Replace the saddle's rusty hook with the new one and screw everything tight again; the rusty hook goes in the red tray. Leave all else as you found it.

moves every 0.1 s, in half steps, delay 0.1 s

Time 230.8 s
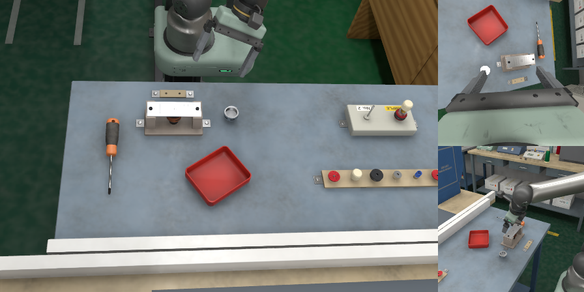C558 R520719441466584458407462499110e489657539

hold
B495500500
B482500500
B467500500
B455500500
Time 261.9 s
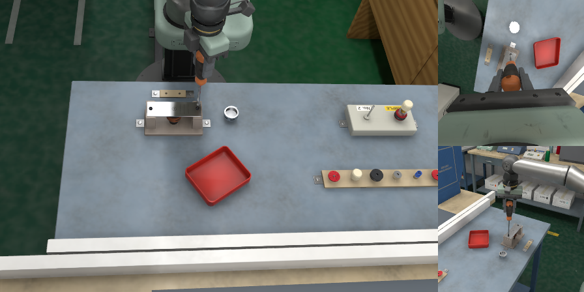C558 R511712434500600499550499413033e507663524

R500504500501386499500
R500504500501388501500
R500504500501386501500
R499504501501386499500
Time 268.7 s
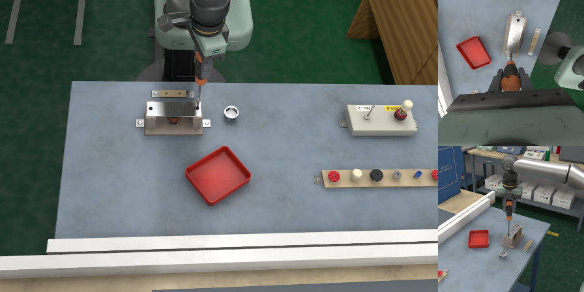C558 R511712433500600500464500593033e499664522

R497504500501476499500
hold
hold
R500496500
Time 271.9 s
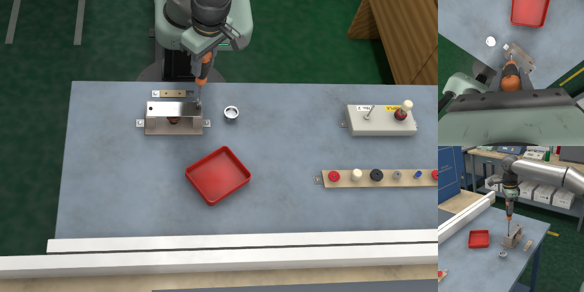C558 R511712434499600499440499420033e511664524

R500504500500386500500
R500504500500388500500
R500504500500388500500
R500504500501386501500
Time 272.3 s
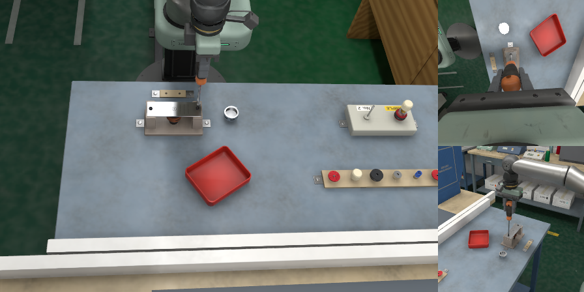C558 R511712434500600499519499402033e508663524

R500504500500386500500
R500504500501386499500
R500504500503386500500
R500504500501386501500
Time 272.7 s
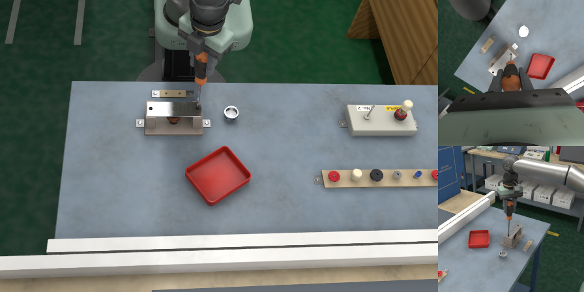C558 R511712434500600499581499441033e506663524

R500504500500386500500
R500504500501386499500
R500504500501386501500
R500504500501388501500
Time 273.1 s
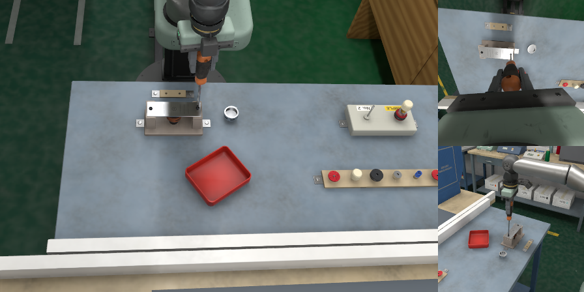C558 R511711434501600499594500534033e504663523

R500504500501388499500
R499504499501386499500
R500504500501386501500
R500504500501386501500
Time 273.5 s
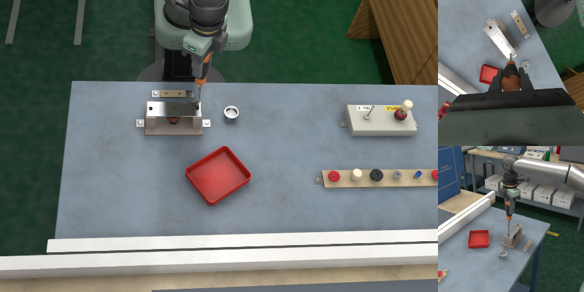C558 R511711434501600500547500588033e502664523

R500504500503386500500
R499504499501386499500
R500502500500396500500
R500502500500434500500
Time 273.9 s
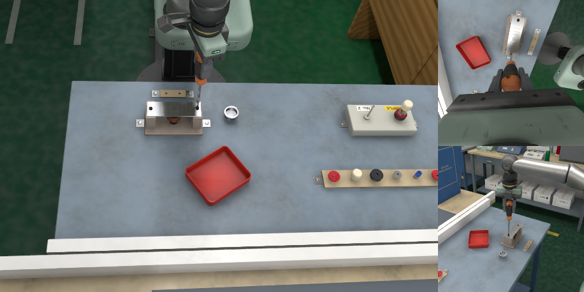C558 R511712433500600500453500588033e499664522

hold
hold
hold
R500496500
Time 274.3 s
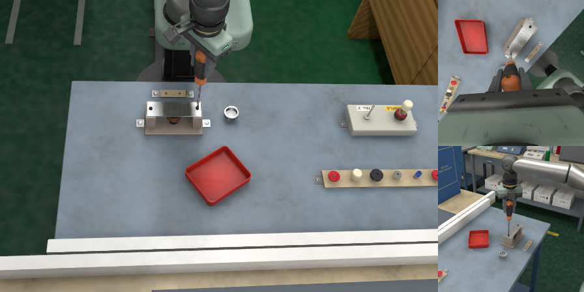C558 R511712433500600500430500572033e499664522

R497488500500506500500
R492480500500542500500
R483480500500580500500
R479486498500602500500
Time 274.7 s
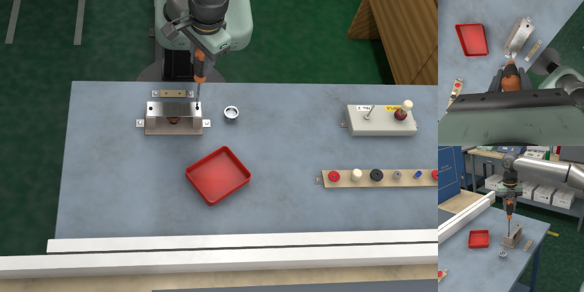C558 R510709433500600500441500581033e499664522

R479490498501608501500
R479492498500610503500
R479496498499612501500
R476496498499612501500
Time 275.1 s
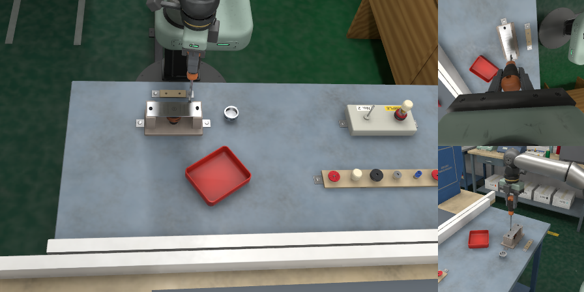C558 R506707433500600501507499600033e500664521

R476498498500610500500
R476498498500610500500
R476498498500612500500
R477500497500612500500
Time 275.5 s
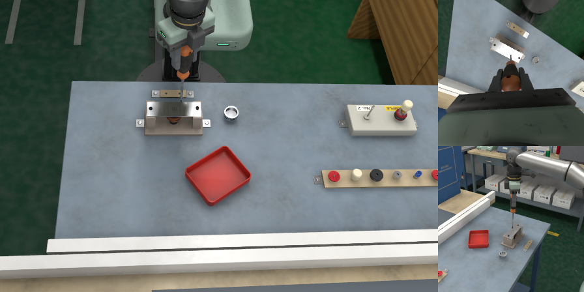C558 R500706433500600500586500551033e501664521

R477500497499612501500
R477498497499612501500
R476500498499610501500
R476502498499610499500
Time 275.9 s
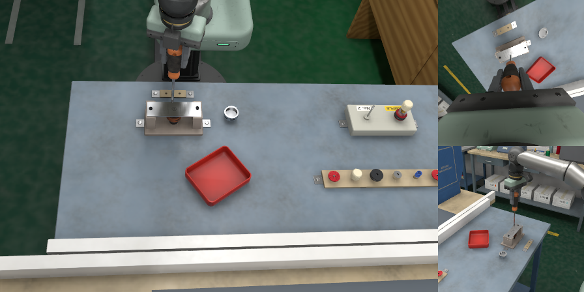C558 R495706432499600500595501468033e502665520

R476502498499612499500
R476502498500612500500
R477502497500610500500
R475504497499612501500
